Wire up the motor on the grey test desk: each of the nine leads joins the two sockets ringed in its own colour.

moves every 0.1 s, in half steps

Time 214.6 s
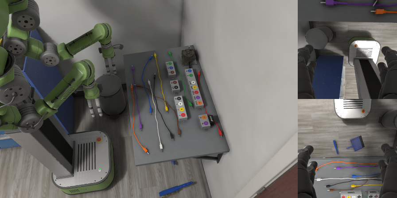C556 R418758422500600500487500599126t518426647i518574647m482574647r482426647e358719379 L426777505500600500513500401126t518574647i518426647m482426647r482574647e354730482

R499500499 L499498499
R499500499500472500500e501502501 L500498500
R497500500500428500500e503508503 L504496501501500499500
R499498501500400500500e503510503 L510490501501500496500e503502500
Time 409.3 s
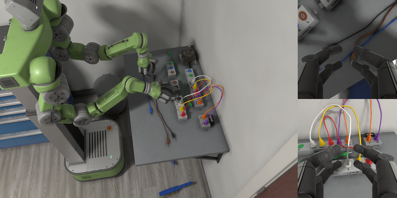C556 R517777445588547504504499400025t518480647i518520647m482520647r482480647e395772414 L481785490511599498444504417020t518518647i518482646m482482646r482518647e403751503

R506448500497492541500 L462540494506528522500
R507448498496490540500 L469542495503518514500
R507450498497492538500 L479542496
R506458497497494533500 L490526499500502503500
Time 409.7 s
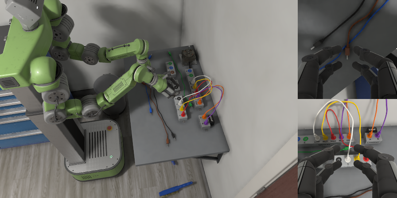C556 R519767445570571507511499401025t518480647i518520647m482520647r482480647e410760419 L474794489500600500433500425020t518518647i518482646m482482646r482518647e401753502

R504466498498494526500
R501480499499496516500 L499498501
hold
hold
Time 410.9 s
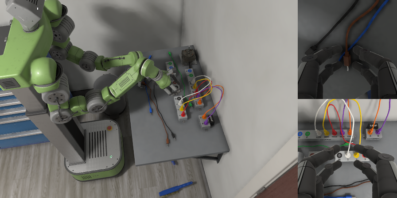C556 R519763445561579508514500401025t518480647i518520647m482521647r482480647e417753420 L473807489511599511428516432020t518518647i518482646m482482646r482518647e395766501

hold
hold
Lt500498500i500502500m500502500r500497500
Lt500496500i500505500m500505500r500495500
Lt500496500
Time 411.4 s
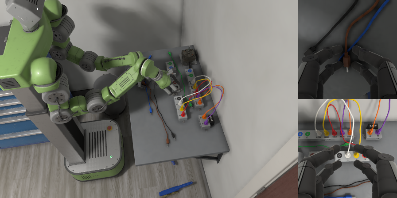C556 R519763445561579508514500401025t518480647i518520647m482521647r482480647e417753420 L473807489511599511428516432016t518515646i518484646m482483647r482516647e395766501

L499500501t500496500i500505500m500505500r500495500
Lt500496500i500505500m500505500r500495500
Lt500496500i500505500m500501500r500499500
Lt500496500i500505500m500500499r500500499
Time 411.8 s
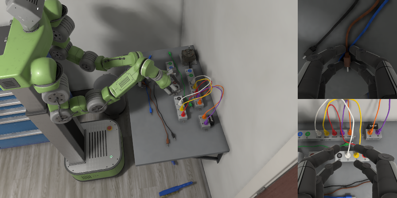C556 R519763445561579508514500401025t518480647i518520647m482521647r482480647e417753420 L473807489511599511428516432005t518510646i518490647m482486647r482513647e395766501

Lt500496500i500505500m500500499r500500499
Lt500496500i500505500
Lt500495500i500506500
Lt500495500i500507499
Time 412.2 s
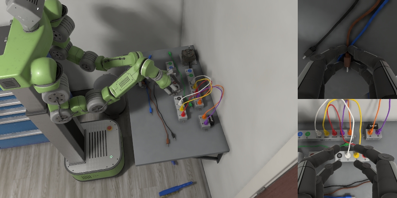C556 R519763445561579508514500401025t518480647i518520647m482521647r482480647e417753420 L473807489511599511428516432000t518507647i518493648m482486647r482514646e395766501

Lt500494499i500507499
Lt500493497i500511495m500508498r500492498
Lt500483491i500524486m500521491r500479491
Lt500475485i500535477m500532483r500468483
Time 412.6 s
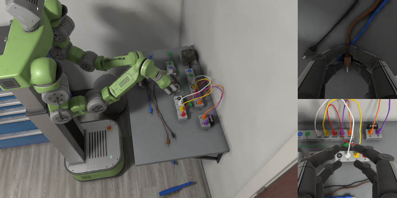C556 R519763445561579508514500401025t518480647i518520647m482521647r482480647e417753420 L473807489511599511428516432000t518506648i518494648m482488646r482512646e395766501

Lt500474484i500536475m500532481r500467481
hold
hold
hold
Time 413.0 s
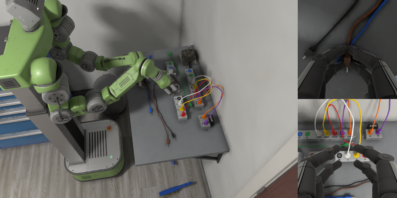C556 R519763445561579508514500401025t518480647i518520647m482521647r482480647e417753420 L473807489511599511428516432000t518506647i518495647m482489646r482511646e395766501

L496496499495500506500
L493494496489500512500
L494498495486500515500
L497502497485500513500t500475485i500535477m500531482r500469482
